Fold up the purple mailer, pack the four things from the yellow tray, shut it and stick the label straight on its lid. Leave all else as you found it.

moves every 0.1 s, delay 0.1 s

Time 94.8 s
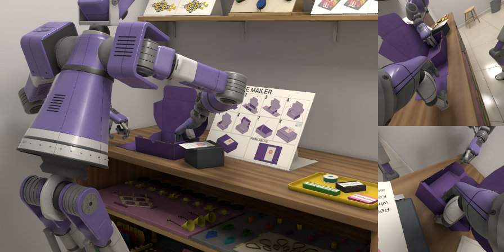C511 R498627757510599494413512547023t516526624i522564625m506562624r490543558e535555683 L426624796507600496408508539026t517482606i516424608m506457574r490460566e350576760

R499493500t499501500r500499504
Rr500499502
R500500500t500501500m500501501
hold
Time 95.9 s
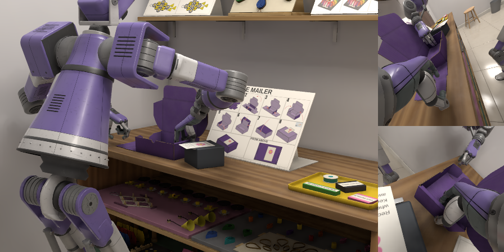C511 R497624757510599494413512547027t515526624i523567625m506568626r490540566e535554683 L426624796507600496408508539026t517482606i516424608m506457574r490460566e349576760

L500500500
Rt500503500i501497500m500496500
Rt500505500i501495500m500494500
Ri500495500m500494500
Rt500499500i500494500m500494500
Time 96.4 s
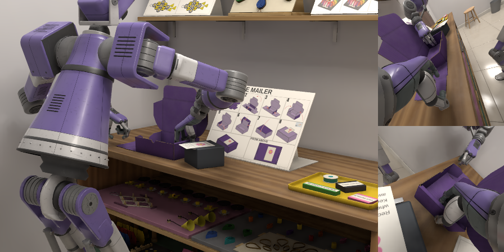C511 R497624757510599494413512547022t515528624i524564626m506564626r490540566e535554683 L426624796507600496408508539026t517482606i516424608m506457574r490460566e349576760

Rt500498500i500494500m500494500
Ri500494500m500494500
Ri500494500m500494500
Ri500494500m500494500
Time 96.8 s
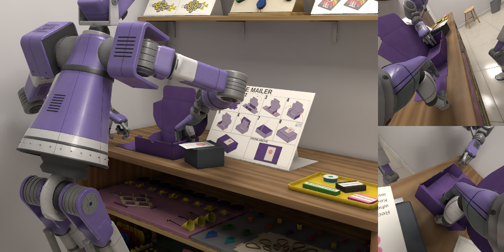C511 R497624757510599494413512547015t515527624i524557626m506557626r490540566e535554683 L426624796507600496408508539026t517482606i516424608m506457574r490460566e349576760

Rt500505499i499497499m500498499
Rt501516496i498494497m499495496r500500498
Rt503527491i497489494m499490493r500500497
Rt504530487i496484492m499488492r500500497
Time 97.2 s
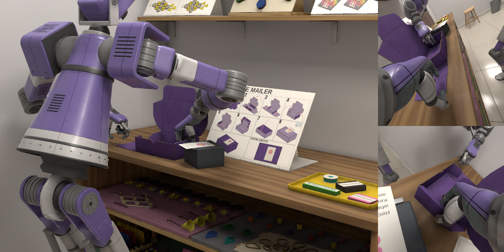C511 R497624757510599494413512547007t515530624i524554626m506551624r490540565e535554683 L426624796507600496408508539026t517482606i516424608m506457574r490460566e349576760

Rt503528488m499489493r500500497
Rt503529488i497483492m499488493r500500497
Rm502488494
Rr500501497
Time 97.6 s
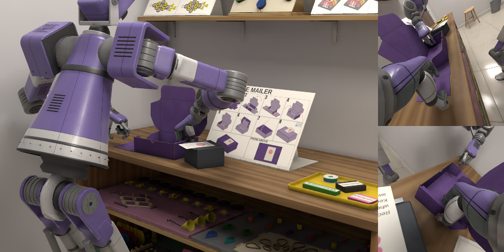C511 R497624757510599494413512547004t513533623i520554625m504550623r490540561e535554683 L426624796507600496408508539026t517482606i516424608m506457574r490460566e349576760

hold
hold
Rm501488493r500501498
hold
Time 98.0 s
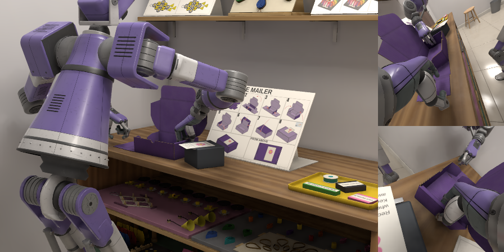C511 R497624757510599494413511547004t514533623i521553625m504550624r490541558e535554683 L426624796507600496408508539026t517482606i516424608m506457574r490460566e349576760

R501499500
hold
hold
Rt502529488i498484493r500501499
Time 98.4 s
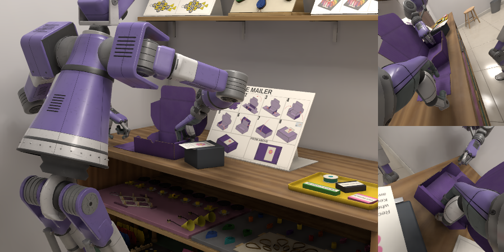C511 R498624757510599495413511547004t515532624i521553625m507550624r490542556e535554683 L426624796507600496408508539026t517482606i516424608m506457574r490460566e349576760

hold
R500500500500498500500
R500500500500494500500
R499500500500490500500e498497507
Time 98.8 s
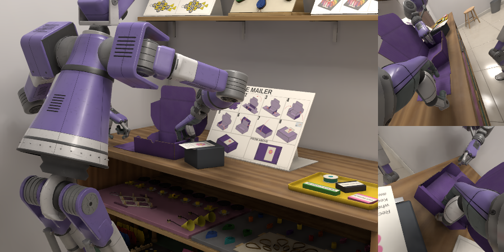C511 R498624757510599495412511547004t515532624i518552625m506550624r490543556e535554683 L426624796507600496408508539026t517482606i516424608m506457574r490460566e349576760

R499500500500489500500
R500500500500490500500t501529487i502484492m498487492 L500504498
R500500500500490500500 L500512495
R500500500500491499500t500529488i501485493m498487492 L501516494
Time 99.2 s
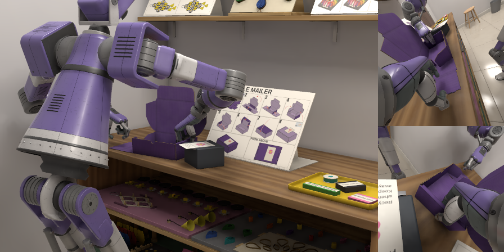C511 R497624757510599496407511534004t515532624i519552625m507550624r490543556e534554685 L426625795507600496408508539026t517482606i516424608m506457574r490460566e349576759

Ri499488495 L501517494501499499500
R500501500i497491496 L501512495
R501503500t502530487i496494497m498486491
R501504500 L501501499
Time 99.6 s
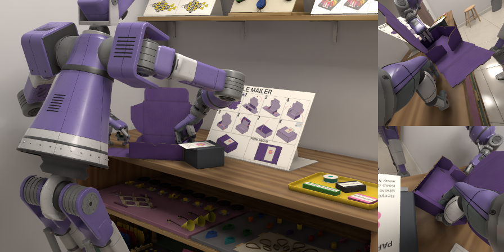C511 R497624757511599497404512526004t513532624i524550624m507551624r490543556e534554687 L426631793508600496408509538026t517482606i516424608m506457574r490460566e349578757

Ri498491496
hold
hold
L495499492499496496500
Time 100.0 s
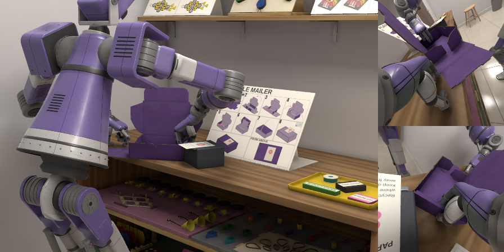C511 R497624757511599497404512526004t513532623i524551624m506551624r490543556e534554687 L426631793508600496408509538026t517482606i516424608m506457574r490460566e349578757

L491498483499492491500
L488497479499491488500
L488497479499491487500
Rt504530488i497492497 L488497478499490487500
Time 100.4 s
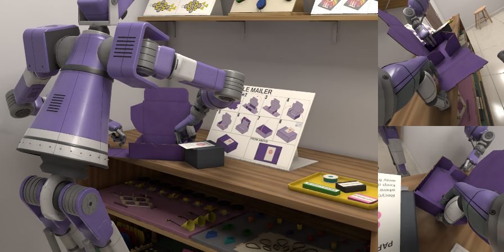C511 R497624757511599497404512526004t513532623i524551624m506551624r490543556e534554687 L423630786521598497406521528026t517482606i516424608m506457574r490460566e340578750

L488498478499490487500
L489498480499491488500
Ri498491495m499485491 L492500484499493489500
L496506490499495488500
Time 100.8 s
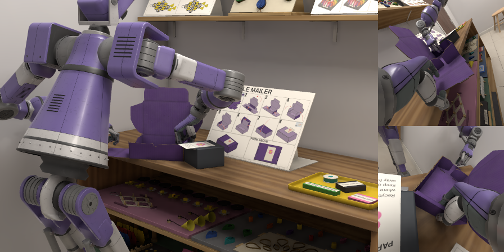C511 R497624757511599497404512526004t513532624i523551625m506551624r490543556e534554687 L419629777538592500409538515026t517482606i516424608m506457574r490460566e329577736

L500512496500497486500
L501513500500497486500
L502511500500497486500
L507507498500498489500
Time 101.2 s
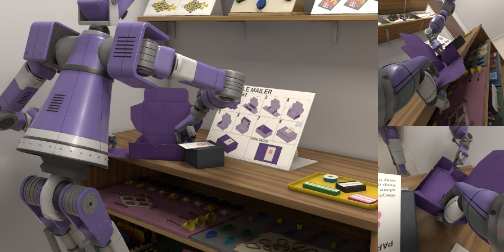C511 R497624757511599497404512526004t513532624i523551624m506551624r490543556e534554687 L419632776556583502417555510026t517482606i516424608m506457574r490460566e332584725

Rt505530487i499491497 L512503498500499493500
L511497498
L506492499
Ri497493497 L502488500
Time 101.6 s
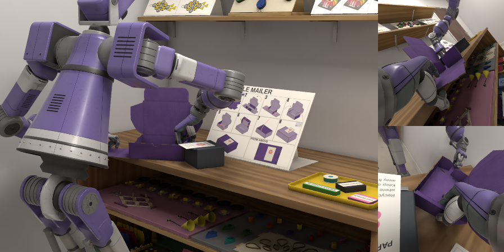C511 R497624757511599497404512526004t513532624i524551625m506551624r490543556e534554687 L423632775563578503422562509026t517482606i516424608m506457574r490460566e336589721

L501485500
L501483500500500499500
L501483500500500498500
Rt505530487i498491496 L501485500500500497500
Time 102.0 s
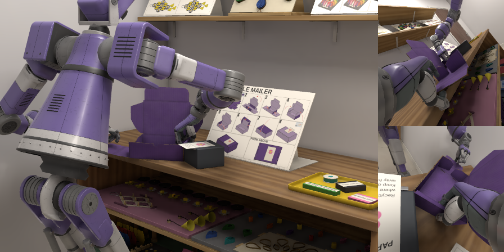C511 R498624757511599497404512526004t513532624i523551625m506551624r490543556e534554687 L424626775563577503423563509027t517482606i516424608m506457574r490460566e334587721

L502486500
L505489499t499499500
L507491498500500499500
L509493498
